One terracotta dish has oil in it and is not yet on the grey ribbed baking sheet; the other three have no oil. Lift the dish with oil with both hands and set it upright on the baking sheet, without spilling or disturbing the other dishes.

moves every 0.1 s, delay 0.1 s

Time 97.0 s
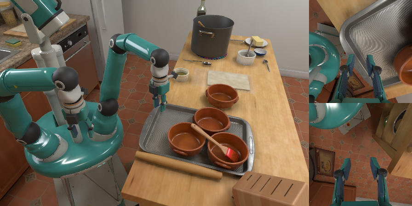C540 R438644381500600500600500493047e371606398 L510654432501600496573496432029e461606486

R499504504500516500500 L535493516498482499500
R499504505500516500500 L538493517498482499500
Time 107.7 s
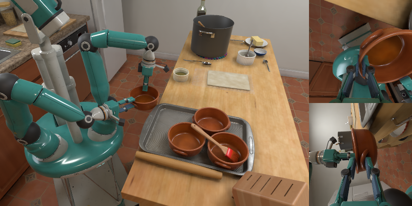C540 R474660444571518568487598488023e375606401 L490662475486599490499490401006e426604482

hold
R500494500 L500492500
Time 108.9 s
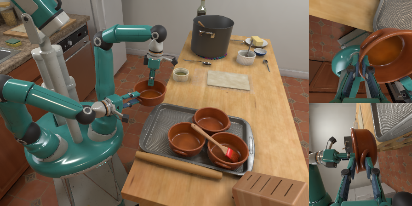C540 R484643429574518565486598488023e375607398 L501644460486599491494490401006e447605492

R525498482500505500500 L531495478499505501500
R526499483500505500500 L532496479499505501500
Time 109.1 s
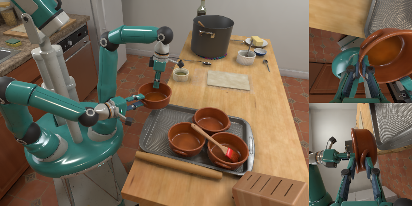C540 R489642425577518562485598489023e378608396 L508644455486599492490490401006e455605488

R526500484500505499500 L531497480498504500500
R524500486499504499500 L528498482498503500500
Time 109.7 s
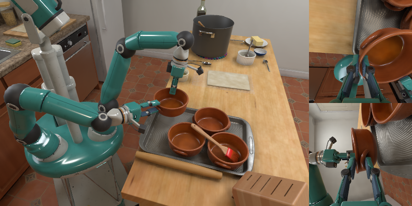C540 R504642415581518556485598490023e388613394 L524644444485599492483490402006e471608478

R501499501500500500500
hold
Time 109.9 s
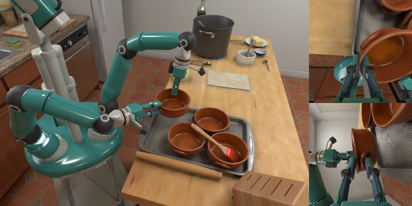C540 R504642415581518556485598490023e389614394 L525644444485599492483490402006e471608477

hold
R500500501 L500498500
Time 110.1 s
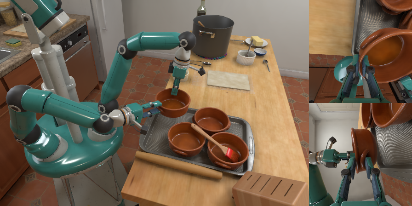C540 R504642415581518556485598490023e389614394 L525644444485599492483490402006e471608477

R500504501e500505500 L499502500e501505500
R500512501e500513500 L499510500e501514500
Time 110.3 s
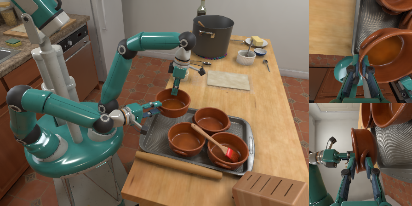C540 R504643415581518556485598490023e389614394 L525644444485599492483490402006e471609477

R500520501e500520500 L499518500e501520500
R500524501e500522500 L500522499e500522500
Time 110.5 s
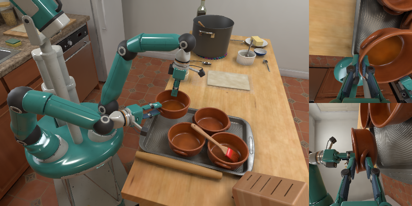C540 R504647415581518556485598490023e389619394 L525648444485599492483490402006e471613477

R500523501e500521500 L499521500e500521500
R499519501e500520500 L499517500e500521500
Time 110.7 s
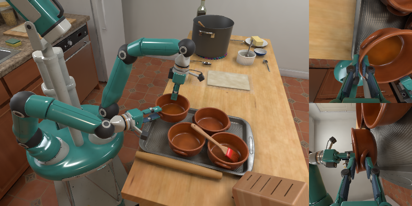C540 R504651415581518556485598490023e389621394 L525652444485599493483490402006e471615477

R499512501e499517501 L499510500e502519499
hold
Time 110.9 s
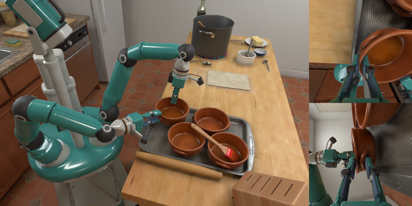C540 R504657415581518556485598490023e389628394 L525658444485599493483490402006e471622477

R500499501
hold
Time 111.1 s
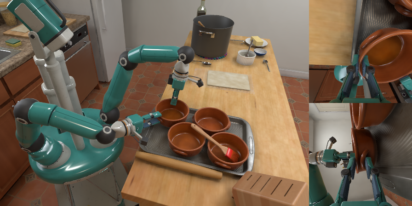C540 R504657415581518556485598490023e389628394 L525658444485599493483490402006e471623477

hold
hold
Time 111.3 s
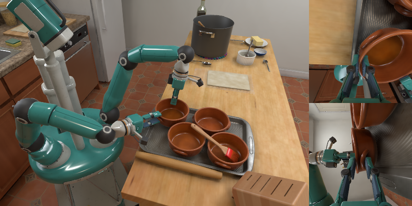C540 R504657415581518556485598490023e389628394 L525658444485599492483490402006e471622477

R500502501 L499501500
R500505501 L499503500
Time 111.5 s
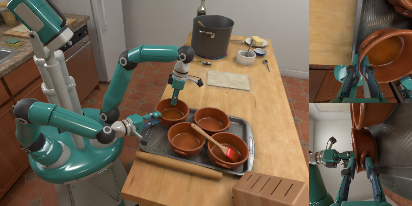C540 R504657415581518556485598490023e389628394 L525658444485599493483490402006e471622477

R500506501 L500504500
R500505501 L499503500
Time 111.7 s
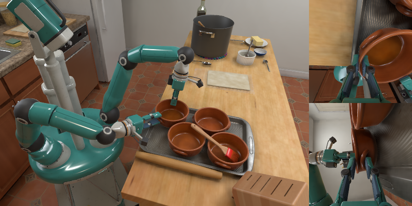C540 R504659415581518556485598490023e389628393 L525660444485599493483490402006e471622478

R500504501 L499502500
R500503501 L499501500
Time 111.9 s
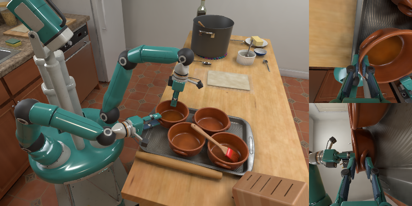C540 R504660415581518556485598490023e390628393 L525661444485599493483490402006e471622478

hold
hold
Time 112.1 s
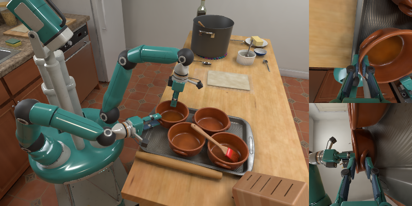C540 R504660415581518556485598490023e390628393 L525661444485599492483490402006e471622478

hold
hold
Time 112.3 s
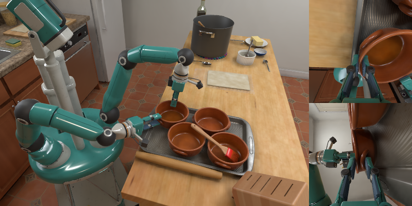C540 R504660415581517556485598490023e390628393 L525661444485599492483490402006e471622478

hold
hold
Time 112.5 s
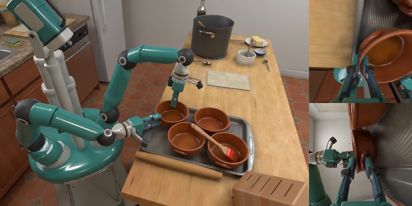C540 R504660415581517556485598490023e390628393 L525661444485599492483490402006e471622478

hold
hold
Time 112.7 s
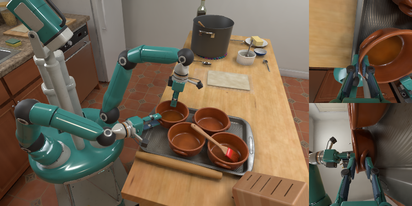C540 R504660415581517556485598491023e390629393 L525661444485599492483490402006e471622478

R500502501499500500512 L499500500498500501516
R500501501 L499501500499500501500
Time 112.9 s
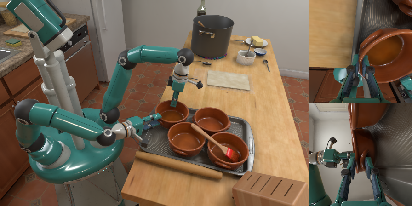C540 R504660415581517556486598491023e390628393 L525661444485599492483490402006e471622478

R500500501 L499500500
R500497501 L500498500
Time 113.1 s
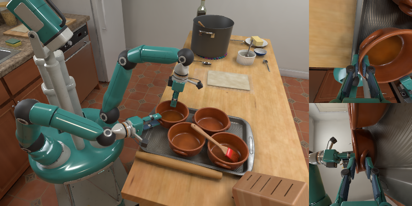C540 R504660415581518556485598490030e390629393 L525661444485599492483490402016e471622478

R499496500
hold
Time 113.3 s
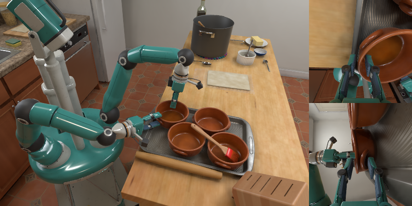C540 R504660415581518556485598490036e389628394 L525661444485598492483489402023e471622478

R499498499 L500498501
R497498497 L501493501
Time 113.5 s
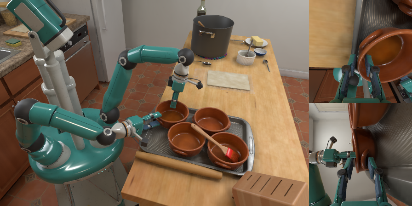C540 R504659415581518556485598490036e389628394 L525661444484598492483489402023e471622478

R492497495 L502488501
R486495491 L503480502
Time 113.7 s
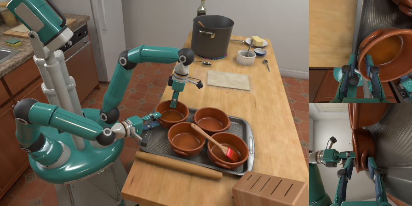C540 R503659414581518556485598490036e388628393 L525659444484598492483489402023e472623477

R482493487 L502473504500500499500
R477488484 L496469511498500494500
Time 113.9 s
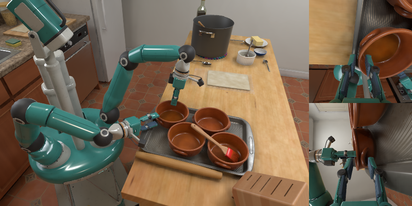C540 R500658412581518556486598490036e384626392 L526654445485598491483489402023e474623476

R474485483 L489468518497500488500
R474485484 L484471523496500486500
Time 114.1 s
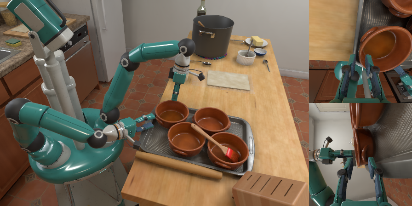C540 R495656408581518556485598490036e379625391 L525648447490599490483488402023e469622479

R478487485 L484478522496500488500
R484491489 L488485517497500491500
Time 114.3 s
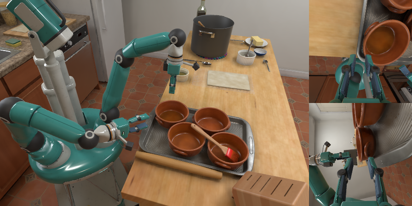C540 R489653405581518556486598490036e374624390 L521642452501599486481487403023e461620484

R489493493 L491489512499500495500
R495496497 L496494506500500498500
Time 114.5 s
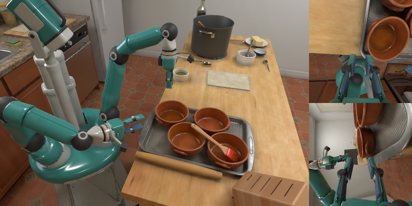C540 R486651403581518556486598490036e372623390 L518639456507599484481486403023e457620487

hold
hold
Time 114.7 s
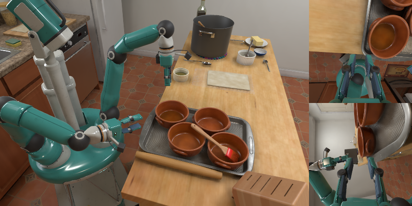C540 R485651402581518556485598490036e371623390 L518638457508598485480486403023e457620487

hold
hold
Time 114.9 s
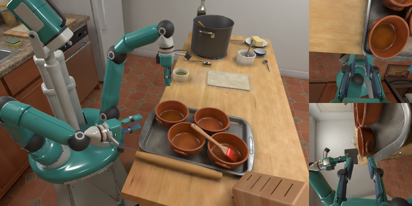C540 R485651402581518556485598490036e371623390 L518639457508598485480486403023e457620487

hold
hold
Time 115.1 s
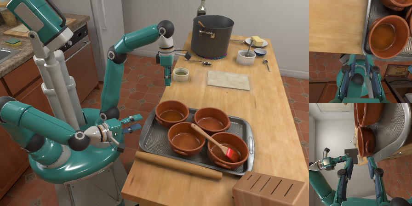C540 R485651402581518556485598490036e371623390 L518639457508599485480486403023e457620487

hold
hold
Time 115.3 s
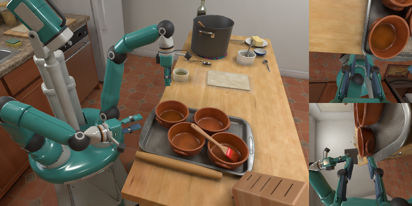C540 R485651402581518556485598490036e371623390 L518639457508599485480486403023e457620487

hold
hold
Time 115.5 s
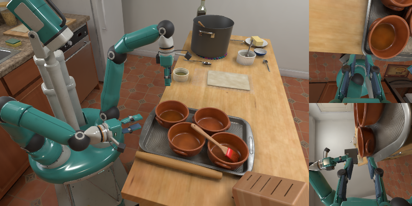C540 R485651402581518556485598490036e371623390 L518639457508599485480486403023e457620487

hold
hold
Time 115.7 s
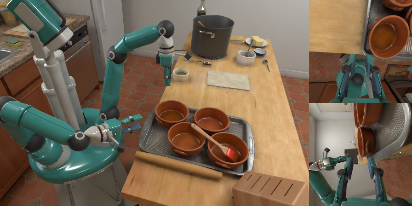C540 R485651402581518556485598490036e371623390 L518639457508599485480486403023e457620487

hold
hold
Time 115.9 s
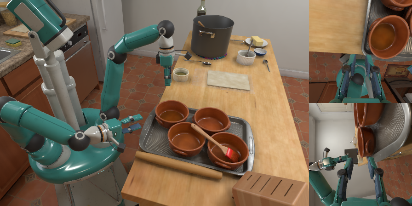C540 R485651402581518556485598490036e371623390 L518639457508599485480486403023e457620487

hold
hold
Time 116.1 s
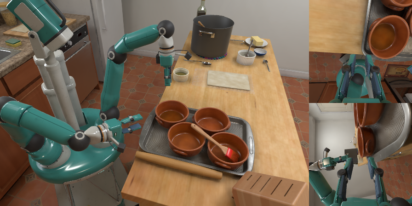C540 R485651402581518556485598490036e371623390 L518639457508599485480486403023e457620487

done
